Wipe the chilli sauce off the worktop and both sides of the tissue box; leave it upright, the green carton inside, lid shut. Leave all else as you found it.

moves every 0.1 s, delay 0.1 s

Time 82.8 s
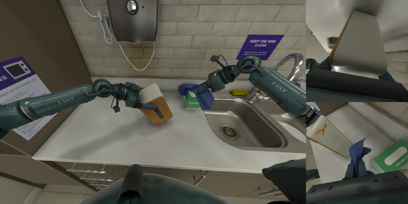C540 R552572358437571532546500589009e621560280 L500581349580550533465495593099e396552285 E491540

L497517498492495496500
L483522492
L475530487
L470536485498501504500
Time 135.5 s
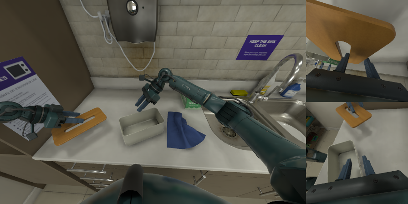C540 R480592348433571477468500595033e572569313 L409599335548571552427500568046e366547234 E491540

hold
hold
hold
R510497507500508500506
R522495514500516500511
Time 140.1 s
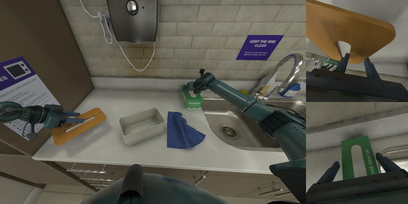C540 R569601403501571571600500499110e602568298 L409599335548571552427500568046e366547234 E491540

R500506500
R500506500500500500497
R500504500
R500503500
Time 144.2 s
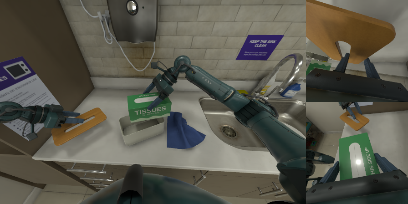C540 R490576339433570477468500595101e584565310 L409599335548571552427500568046e366547234 E491540

R479500481500488500500
R480500483500494500500
R488499490
hold
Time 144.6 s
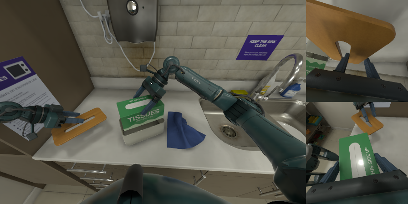C540 R483576333435571472460500592101e577566312 L409599335548571552427500568046e366547234 E491540

R500500500
hold
hold
R503503497501500500500
R505506494502501500500
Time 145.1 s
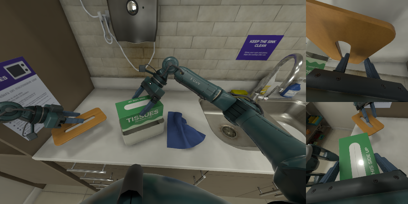C540 R483577333435571472460500592101e578566312 L409599335548571552427500568046e366547234 E491540

R504511495
R502515498501500500500
R500522499
R500527500
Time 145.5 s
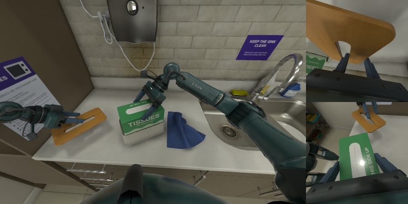C540 R484583332434571474461498592102e580569310 L409599335548571552427500568046e366547234 E491540

R501534499
R500537500
R500536501
R500518500
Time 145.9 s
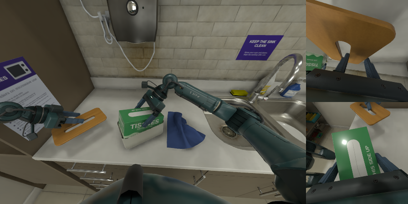C540 R484593332434570473460499592104e581574308 L409599335548571552427500568046e366547234 E491540

R501518500501500498508
hold
R501517500500501498508
hold
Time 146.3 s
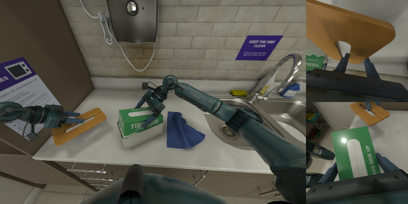C540 R484593332433570474460495592106e581574308 L409599335548571552427500568046e366547235 E491540

R500517500498501497508
hold
hold
R500511500499501498508
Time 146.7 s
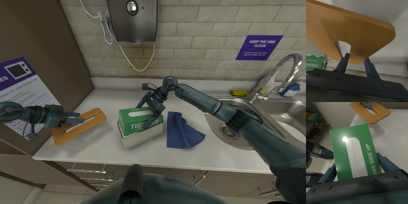C540 R484595332435571472460499592107e581574308 L409599335548571552427500568046e366547235 E491540

hold
hold
R499500500501501498500
R499495500503501495500
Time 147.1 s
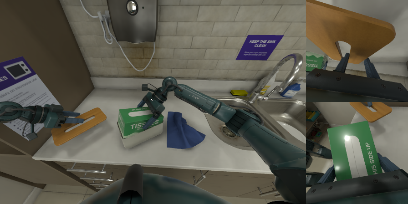C540 R484596332436572473460499592107e581574308 L409599335548571552427500568046e366547234 E491540

R498487500504501492500
R498481500504500490500
R498479499505500489508
R498479499505500489500
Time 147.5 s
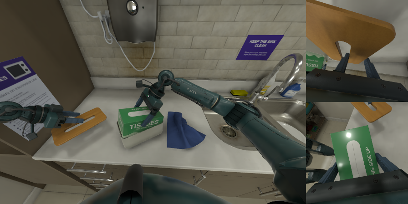C540 R484589331446582479461498592103e577567312 L409599335548571552427500568046e366547234 E491540

R498480499504500490497
R499487500
R499494500501500499500
R500498500
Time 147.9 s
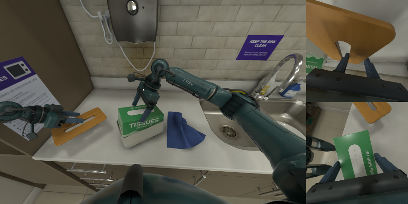C540 R483584331454587482461498592102e573561315 L409599335548571552427500568046e366547234 E491540

hold
R500499500500500500497
R500500500500500500509
hold
hold
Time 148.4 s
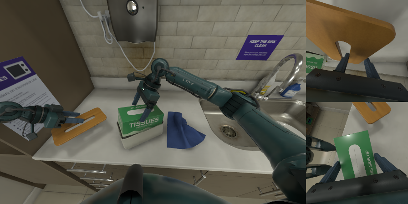C540 R483583331454587482461498592106e573561315 L409599335548571552427500568046e366547234 E491540

R500500500
hold
R501500500497500503500
R503501500492499508500
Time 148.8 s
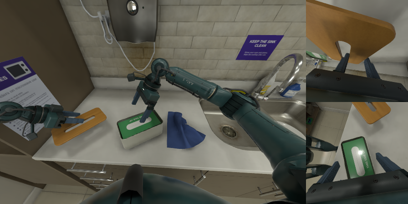C540 R483583331452586481461499592110e574561315 L409599335548571552427500568046e366547234 E491540

R504502501489498512500
R504502501489498513500
R504502501489498511500
R503503500490498510500
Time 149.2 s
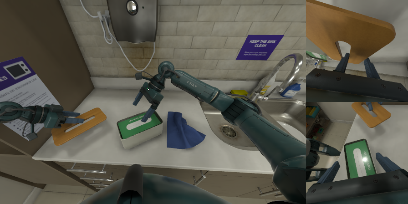C540 R484584331441574468458505591110e577568312 L409599335548571552427500568046e366547234 E491540

R501505499493499507500
R500507499497500503497
R499506499
R499504499
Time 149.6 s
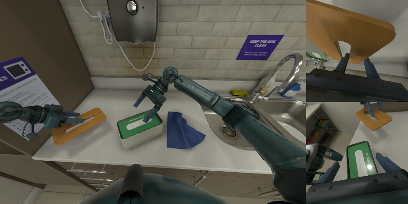C540 R485586331435566461456509589107e578572310 L409599335548571552427500568046e366547234 E491540

R500502500500500500497
hold
R500500500500500500497
hold
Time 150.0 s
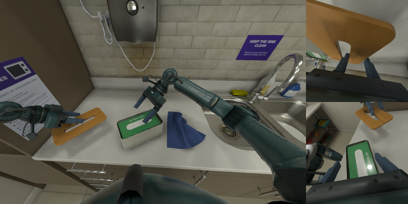C540 R485587331435566461456509589101e578572310 L409599335548571552427500568046e366547234 E491540

R500500500501500500497
R500500500
R500500500500500500497
hold
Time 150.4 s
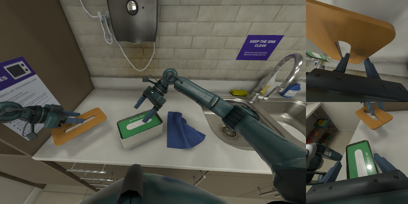C540 R485587331435566462456509589095e578572310 L409599335548571552427500568046e366547234 E491540

R500500500500500500497
hold
R500499500500500500497
hold
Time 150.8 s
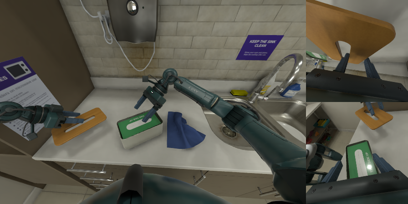C540 R485587331435566462456509589089e578572310 L409599335548571552427500568046e366547234 E491540

R500500500500500500497
hold
R500500500500500500497
hold
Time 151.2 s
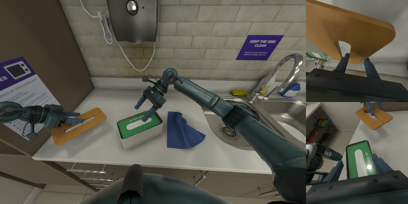C540 R485587331435566462456509589083e578572310 L409599335548571552427500568046e366547234 E491540

R500500500500500500497
hold
R500500499500500500497
hold
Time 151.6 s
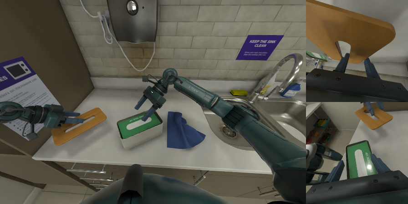C540 R485587331435566462456509589077e578572310 L409599335548571552427500568046e366547234 E491540

R500500500500500500497
hold
R500500500500500500497
hold
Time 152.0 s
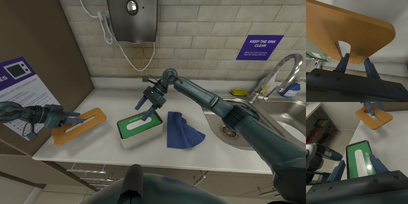C540 R485587331435566462456509589071e578572310 L409599335548571552427500568046e366547234 E491540

R500500500500500500497
hold
R500500500500500500497
hold
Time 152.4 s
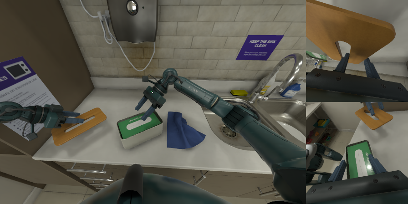C540 R485587331435566462456509589065e578572310 L409599335548571552427500568046e366547234 E491540

R500500500500500500497
hold
R500500500500500500497
hold
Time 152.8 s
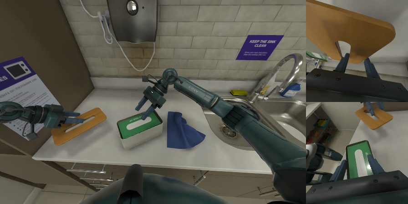C540 R485587331435566462456509589059e578572310 L409599335548571552427500568046e366547234 E491540

R500500500500500500497
hold
R500500500500500500497
hold
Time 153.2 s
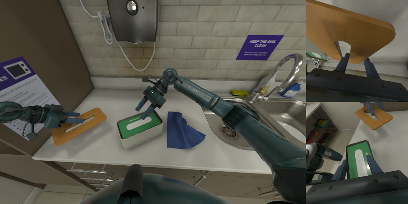C540 R485587331435566462456509589053e578572310 L409599335548571552427500568046e366547234 E491540

R500500500500500500497
hold
R500500500500500500497
hold
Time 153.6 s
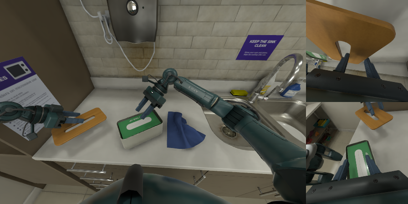C540 R485587331435566462456509589047e578572310 L409599335548571552427500568046e366547234 E491540

R500500500500500500497
hold
R500500500500500500497
hold
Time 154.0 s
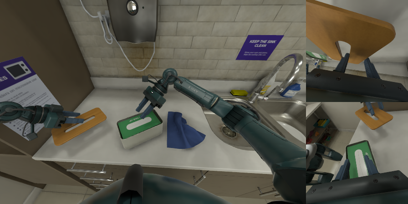C540 R485587331435566462456509589041e578572310 L409599335548571552427500568046e366547234 E491540

R500500500500500500497
hold
R500500500500500500497
hold
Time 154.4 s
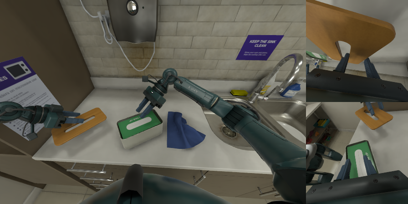C540 R485587331435566462456509589035e578572310 L409599335548571552427500568046e366547234 E491540

R507499503500500501540
R524498510500502505540
R538497516500503508540
R543497519500503509540
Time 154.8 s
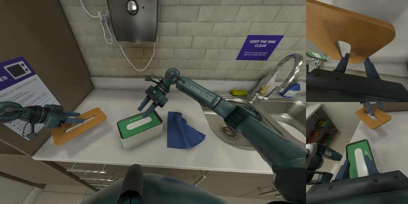C540 R494586335430562463458506590058e585573307 L409599335548571552427500568046e366547234 E491540

R543497520500503508540
R543497519500503508540
R536497515501502507534
R520498508501501504500
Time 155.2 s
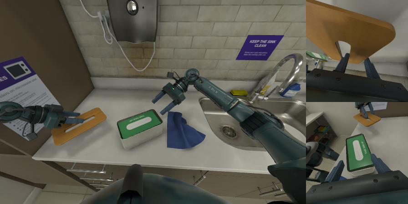C540 R511584343422554467461500592094e595573301 L409599335548571552427500568046e366547234 E491540

hold
hold
hold
hold
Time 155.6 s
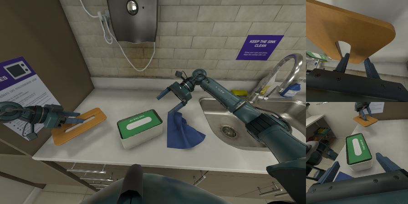C540 R513584344422553467461500592110e595573301 L409599335548571552427500568046e366547234 E491540

L511487501
L524477501500502500500
L539481502500504500500
L548492502500506500500
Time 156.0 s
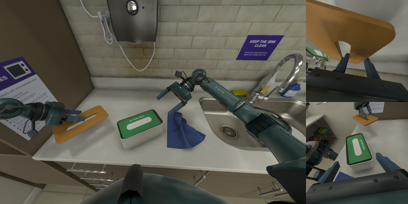C540 R513584344422553467461500592110e595573301 L416593335549571551428500570046e366546237 E491540

L551499502500507500500
L551500502500507500500
L550500502500507500500
L550501502500506500500
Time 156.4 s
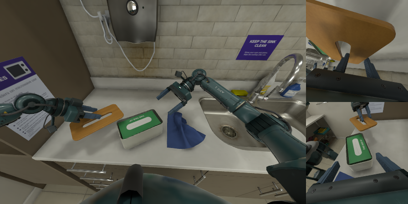C540 R513584344422553467461500592110e595573301 L438592337554571546436500577046e370549250 E491540

L550501502500506499500e513502532
L549501502500507499500e516500534
L549501502500507500500
L548501502500507500500e521509533
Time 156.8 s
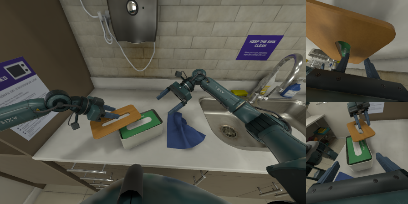C540 R513584344422553467461500592110e595573301 L462593338559571539445500583046e376550264 E491540

L543501502500506500500e523530526
L536503502500505500500e525545519
L527507503500503499500e523540513
L518512505e517526508
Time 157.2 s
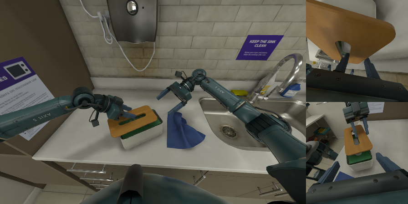C540 R513584344422553467461500592110e595573301 L477594339562571535451500587046e387564273 E491540

L510511504e510514504
Le504506501
hold
hold
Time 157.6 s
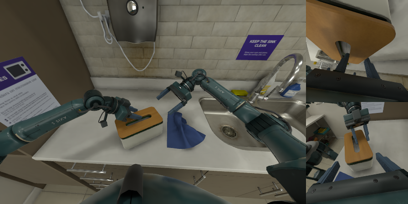C540 R513584344422553467461500592110e595573301 L481598340562570535451500587046e389568274 E491540

hold
L502501500
L503503501500501500500
L502505501
L501506500
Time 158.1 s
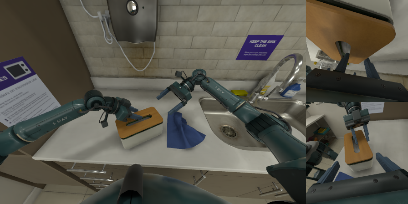C540 R513584344422553467461500592110e595573301 L482599340562571534452500588046e390568275 E491540

L500506500
L500505500
L500504500
hold
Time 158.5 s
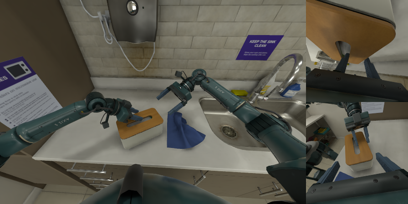C540 R513584344422553467461500592110e595573301 L482600340562570534452500588046e390569275 E491540

hold
hold
hold
L500500500500500500500
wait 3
L500500500500500500510
hold
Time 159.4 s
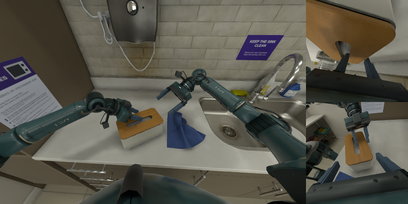C540 R513584344422553467461500592110e595573301 L482600340562570535452499588046e390569274 E491540

hold
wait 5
L499501501
hold
hold
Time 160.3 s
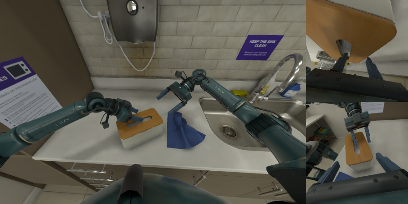C540 R513584344422553467461500592110e595573301 L482600341562570535452499588056e390569274 E491540

hold
L500495499
L502490497e501500501
L507491489e511525495
L510495482e521548488
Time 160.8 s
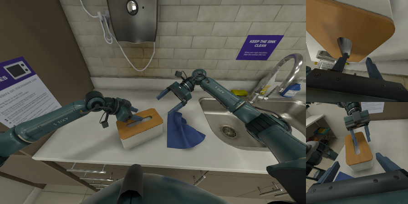C540 R513584344422553467461500592110e595573301 L482598340562570535452499588056e391573274 E491540

L507502482e520544486
L505506487e513528489
L503505494e507513494
L502502498
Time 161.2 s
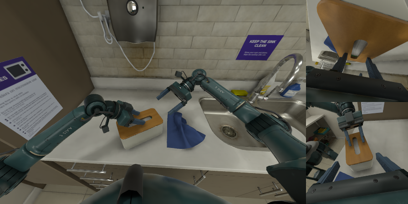C540 R513584344422553467461500592110e595573301 L486599333562570534452500588056e397586269 E491540

hold
hold
L500502500
L500504500
L500507500
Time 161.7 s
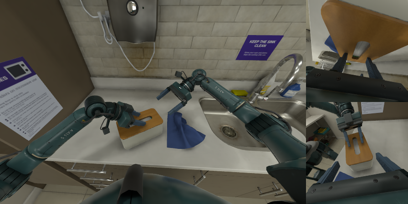C540 R513584344422553467461500592110e595573301 L486599332563570534452500588056e398587269 E491540

L500509500
L499511500
L499513500
L499515501
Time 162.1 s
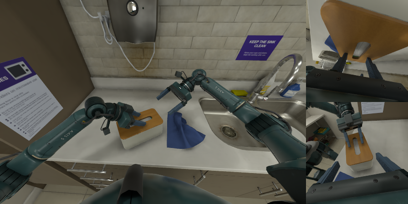C540 R513584344422553468461500592110e595573301 L486599333564569535452500588056e397588268 E491540

L499518501
L499520500
L499501501499500501500
L499501501499500501500
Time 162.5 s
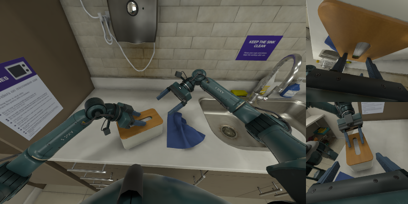C540 R513584344422553468461499592110e595574301 L486599333565567535452500588056e397588268 E491540

hold
hold
hold
hold
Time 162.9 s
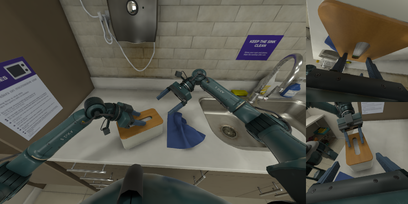C540 R513584344422553467461500592110e595573301 L486599333565568535452500588056e398588268 E491540

R501485500 L499486499
R505471498 L497472497500500501516e505498507
R516469492 L491468489e507507499
R528477485 L484475479500500500532e504514489
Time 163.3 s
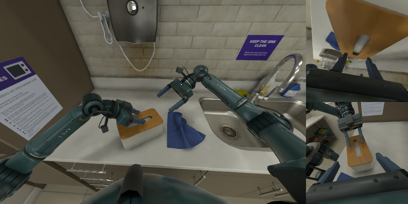C540 R514577343422553468461500592110e598570301 L485591332564568535452500588063e399588269 E491540

R536483480 L478480472e498514482
R537487480 L474483469500500500533e495513478
R524492487 L473484467e495512477
L475486469e496510479
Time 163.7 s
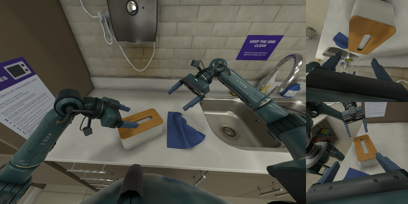C540 R529570335422553468462500592110e609567293 L475583320564568535452500588099e398594260 E491540

R500501500 L484492481500500501500e497506488
L494498493e499502496
hold
hold
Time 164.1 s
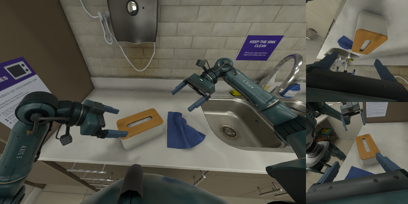C540 R529570334422553467461500592110e609567293 L470580313564568535452500588110e397596257 E491540

hold
hold
hold
hold
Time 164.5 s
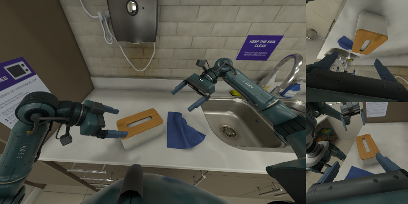C540 R529570334422553467461500592110e609567293 L470580313564568535452500588110e397595257 E491540

hold
hold
hold
